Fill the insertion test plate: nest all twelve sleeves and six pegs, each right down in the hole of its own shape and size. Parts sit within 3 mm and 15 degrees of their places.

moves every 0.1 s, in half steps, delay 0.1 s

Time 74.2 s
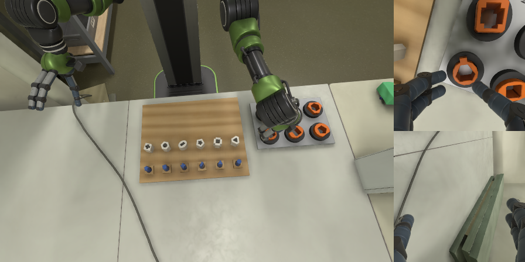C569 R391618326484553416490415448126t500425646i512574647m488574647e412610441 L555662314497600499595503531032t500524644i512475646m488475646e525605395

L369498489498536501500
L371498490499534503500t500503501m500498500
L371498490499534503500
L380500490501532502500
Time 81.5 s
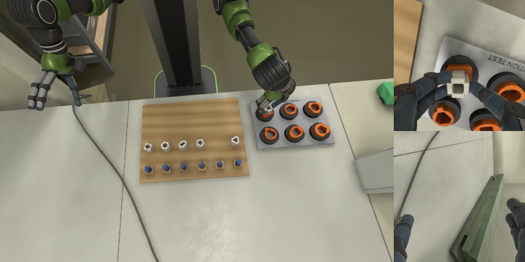C569 R391618326484553416490415448126t500425646i512574647m488574647e412610441 L558665341497600497595504530023t500520645i512482646m488479646e521612421

hold
L499504503
hold
hold
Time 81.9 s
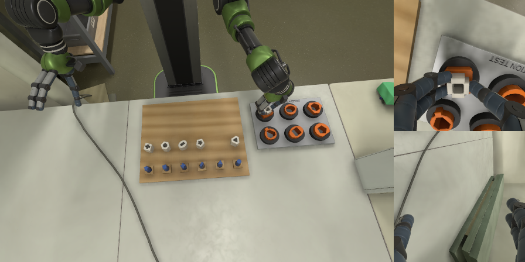C569 R391618326484553416490415448126t500425646i512574647m488574647e412610441 L558667341497600497595504530023t500520645i512482646m488479646e521612421

L500498500
Lt500492497i500504499m500509497
Lt500497499i500501500m500503499
Lt500501500i500499500m500499500
Lt500502500i500498500m500498500
Lt500503500i500497500m500497500
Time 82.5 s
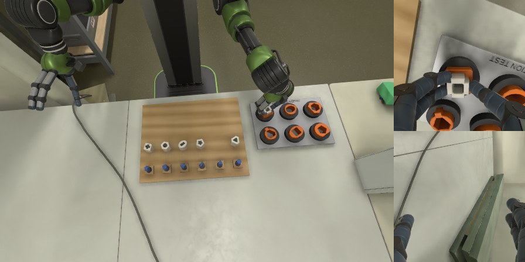C569 R391618326484553416490415448126t500425646i512574647m488574647e412610441 L558668341497600497595504530025t500521645i512481646m488478647e521612421

Lt500504500i500496500m500496500
Lt500505500i500494500
hold
hold
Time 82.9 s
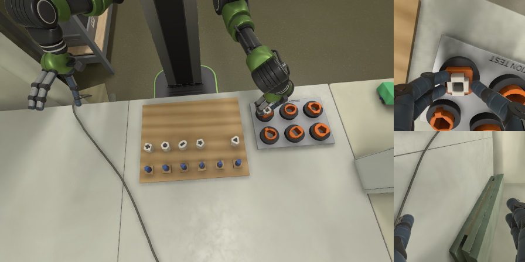C569 R391618326484553416490415448126t500425646i512574647m488574647e412610441 L558667341497600496595504530033t500525645i512477646m488474647e521612421

hold
L499496503
L499486503
L494472501
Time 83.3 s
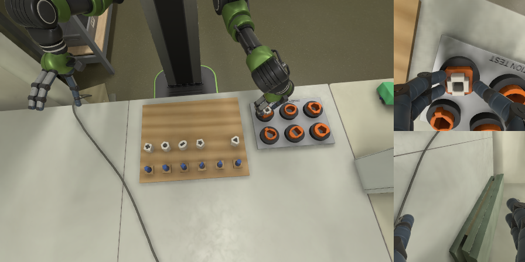C569 R391618326484553416490415448126t500425646i512574647m488574647e412610441 L558667341497600496595504530037t500528645i512474646m488473647e521612421

L469466490500506500500
L435468480500510500500m500501500
L403478468500514500500i500500501
L385488461500516500500
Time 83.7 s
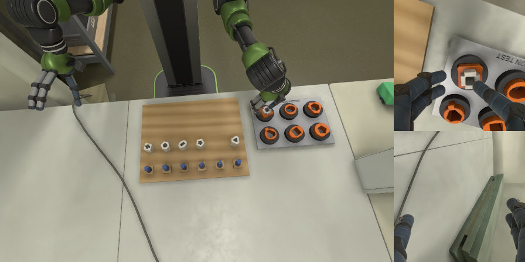C569 R391618326484553416490415448126t500425646i512574647m488574647e412610441 L552662339497600497596504526037t500528645i512474646m488473647e521612421

L375494459503518501500
L372498458503518501500
L371498457501520502500
L371500457501520502500
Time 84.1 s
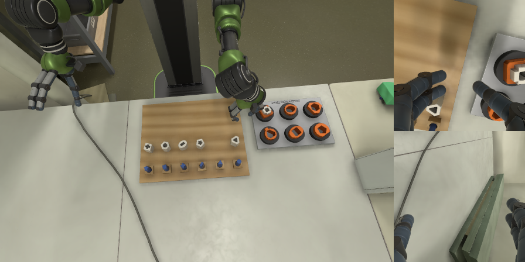C569 R391618326484553416490415448126t500425646i512574647m488574647e412610441 L531661331497600498599503516037t500528645i512473647m488474647e519611417

L371498457501518502500
L370500459501518502500
L372498458501518502500
L372498458501518502500
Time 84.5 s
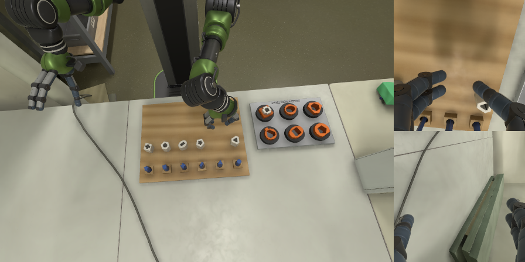C569 R391618326484553416490415448126t500425646i512574647m488574647e412610441 L508661323497600499600503505037t500528645i512473647m488474647e514610408

L372498458501518502500
L372498458501518502500
L372498458501518502500
L374498458501518502500
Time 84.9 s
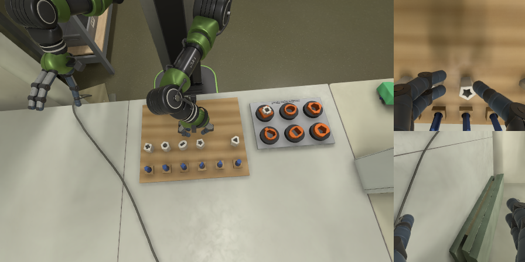C569 R390618326484553416490415448126t500425646i512574647m488574647e412610441 L486661316497600500600503494037t500528645i512473647m488474647e506606398

L379500459499518503500
L391502465499516503500
L417504473498512501500
L443504482500508500500
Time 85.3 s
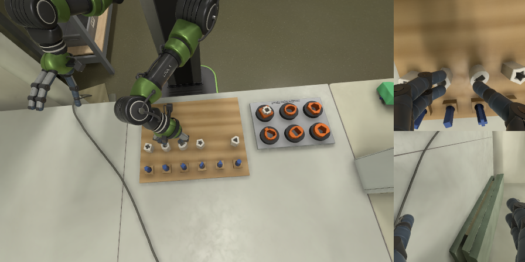C569 R390618326484553416490415448126t500425646i512574647m488574647e412610441 L466662309496600501599504484037t500528645i512473647m488474647e495598387

L470504492
hold
hold
hold
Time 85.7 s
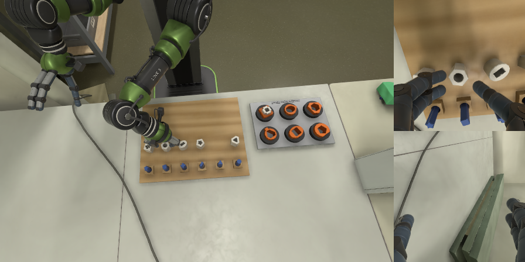C569 R390618326484553416490415448126t500425646i512574647m488574647e412610441 L460663307497600501598503481037t500528645i512473647m488474647e490594382

L503506501498502501500
L503516501
L504524503498500501500
L501524502
L502524504
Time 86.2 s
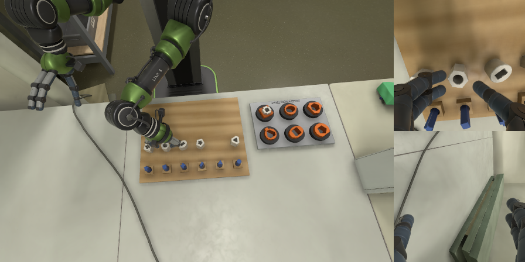C569 R390618326484553416490415448126t500425646i512574647m488574647e412610441 L460665307497600500598503481037t500528645i512473647m488474647e490594383

L501522502
L501516502
hold
hold
